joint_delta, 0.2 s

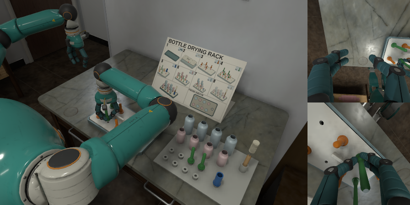R joints 105 29 -70 97 84 -91 -46, 432 56 822, -3 3 -100, -71 71 5, 6, tips 0 -11 145, 12 10 146, -12 15 146. L joints 98 79 -52 97 -84 104 -47, 521 314 963, 0 1 -100, 0 -100 -1, 49, tips 0 33 145, 12 -33 146, -12 -33 147. Torso joints 390. Base. Camera -6 -512 1508, 61 44 -66, 60 -80 1

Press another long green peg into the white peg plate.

R495499487500490510501494t500511495i500494497m500490496 L501500500500500501500501t500500500i500500500m500500500 B500500500
